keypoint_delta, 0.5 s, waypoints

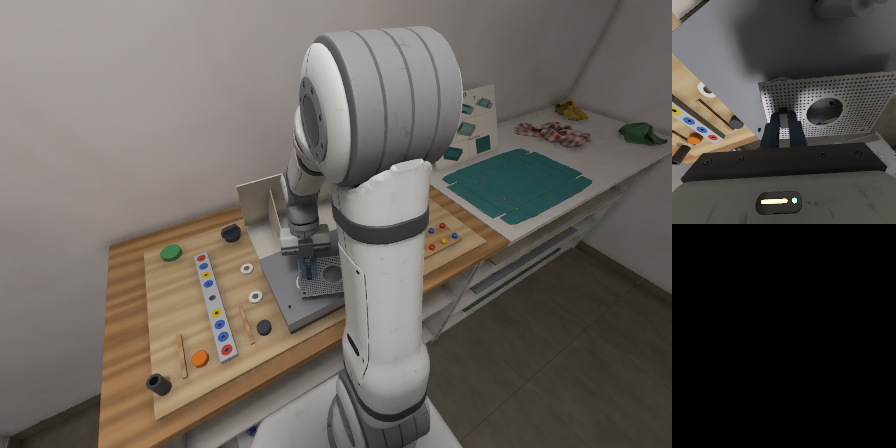R -67 546 403, 4 97 -24, 99 0 15, 12. Base. Camera 660, 0 69 73, 100 0 0

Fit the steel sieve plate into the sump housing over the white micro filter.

R437497477532500499504500508
